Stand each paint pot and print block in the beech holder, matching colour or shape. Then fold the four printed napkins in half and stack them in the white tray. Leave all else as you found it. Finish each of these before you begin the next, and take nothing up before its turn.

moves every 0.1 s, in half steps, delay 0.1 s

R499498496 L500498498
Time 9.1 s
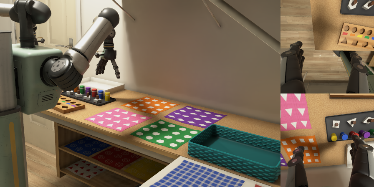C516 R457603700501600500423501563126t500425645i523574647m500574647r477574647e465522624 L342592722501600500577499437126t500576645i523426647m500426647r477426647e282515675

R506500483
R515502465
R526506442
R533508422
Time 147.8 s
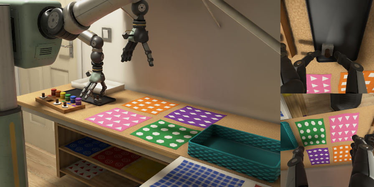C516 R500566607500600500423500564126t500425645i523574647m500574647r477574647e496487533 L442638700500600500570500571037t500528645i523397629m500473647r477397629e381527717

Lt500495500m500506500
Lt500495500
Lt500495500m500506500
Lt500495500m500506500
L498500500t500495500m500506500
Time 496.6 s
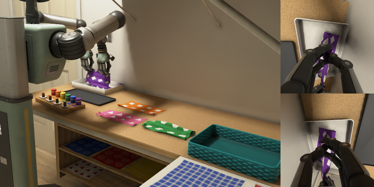C516 R447616763513598518444522420000t500492646i523496644m500508649r477495643e469527686 L416617793513597518557478579000t500503644i523504644m500488650r477503644e337530762

hold
hold
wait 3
R497500494 L497498494
R495502493 L492502489
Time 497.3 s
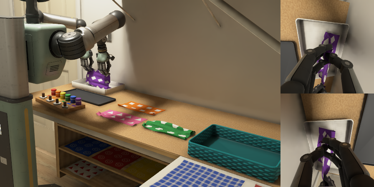C516 R447616763513598518444522420000t500492646i523496644m500508649r477495643e469526686 L415617793513598518557478579000t500503644i523504644m500488650r477503644e337529761

R492504489 L488504486
R492506487 L485506482
R492508487498500500500 L485508480498500502500
R490508487 L483508480
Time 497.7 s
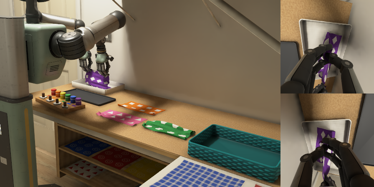C516 R446617761513598518444522420000t500492646i523496644m500508649r477495643e470527686 L413618790513598518557478579000t500503644i523504644m500488650r477503644e334529762

R490508487498500502500 L483508482498500500500
R490506487 L483508480498500500500
R492508487498500502500 L485508480496500503500
R492510487 L485508482
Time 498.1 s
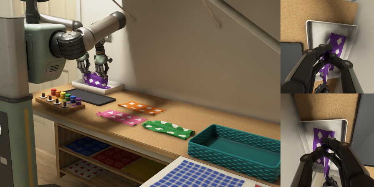C516 R443620759512598516443520420000t500492646i523496644m500508649r477495644e470528686 L410620786512598516557480580000t500503644i523504644m500488650r477503644e331530763

R492512489496500503500 L485512482498500502500
R492512489 L485514482498500502500
R492514487496500503500 L486514484496500503500
R492514487 L488512484496500503500
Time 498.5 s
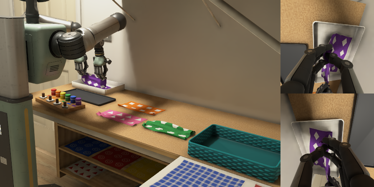C516 R442622757510598514443518420000t500492646i523496644m500508649r477495644e470529686 L407623783510598515557482580000t500503644i523504644m500488650r477503644e329532763

R494514489498502502500e495504505 L488514484496500503500
R495514491496502503500e495506505 L488514486
R497516494 L493516491498498502500
R500518498498500502500 L500518498496498503500
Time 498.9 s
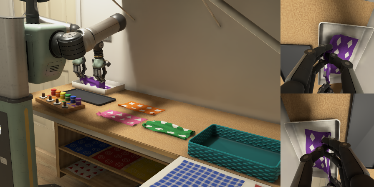C516 R440626755508599512442514420000t500492646i523496644m500508649r477495644e470530686 L404627780509599512558485580000t500503644i523504644m500488650r477503644e328533763

R504520499498500502500 L507518503
R506516501 L509514507
R504510501498500500500 L507508505500500500500
R502504500 L504506501
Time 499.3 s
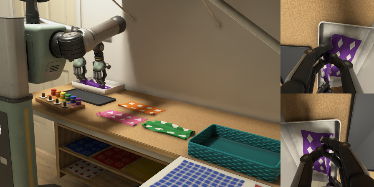C516 R440630755507599510442513419000t500492646i523496644m500508649r477495644e470533687 L405631781508599510557487581000t500503644i523504644m500488650r477503644e330536764

R502502498 L502502500
hold
hold
hold
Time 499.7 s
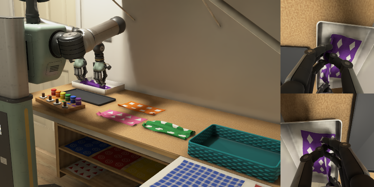C516 R441631756507599510442512419000t500492646i523496644m500508649r477495644e469534688 L405632781508599510557487581000t500503644i523504644m500488650r477503644e331536764

R502500500 L502500502
R504502501 L505502505498500502500
R507504503 L509504509
R509504505 L512504512
R507506505 L514504514
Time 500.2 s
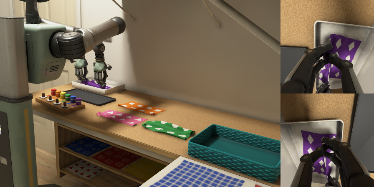C516 R441632757507599510442512419000t500492646i523496644m500508649r477495644e469535688 L406633783507599509557489581000t500503644i523504644m500488650r477503644e333537764

R507506505498500502500 L512504512
R507504507 L512504512500500500500
R507504507 L512506512
R507506507 L512506512498500500500
